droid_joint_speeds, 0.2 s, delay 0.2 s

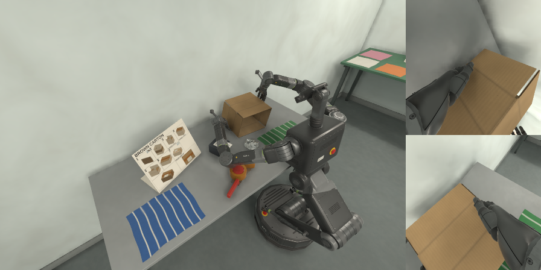R joints 109 21 -73 84 -103 102 -34, 590 -40 1029, 26 59 -77, 28 -81 -52, 29, tips 55 104 75, 26 141 100, 5 154 101, -17 146 96, -39 121 87. L joints 61 41 -36 84 94 -70 108, 608 146 910, 10 -99 -4, -37 -8 93, 28, tips 56 -104 74, 26 -141 101, 5 -153 102, -18 -145 97, -40 -123 85. Torso joints 188. Base. Camera -389 914 1876, 67 -33 -67, -50 -86 -8

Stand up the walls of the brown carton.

[0.06, -0.32, -0.10, -0.30, -0.04, 0.06, 0.03, 0.72, 0.000, 0.000, 0.000, 0.000, 0.000, 0.000, 0.000, 0.000, 0.000, 0.000, 0.000, 0.000, 0.000, 0.000, 0.000, 0.00, 0.00, 0.00, 0.00, 0.00, 0.00, 0.00, 0.70, 0.000, 0.000, 0.000, 0.000, 0.000, 0.000, 0.000, 0.000, 0.000, 0.000, 0.000, 0.000, 0.000, 0.000, 0.000, 0.000, 0.000, 0.000, 0.00]
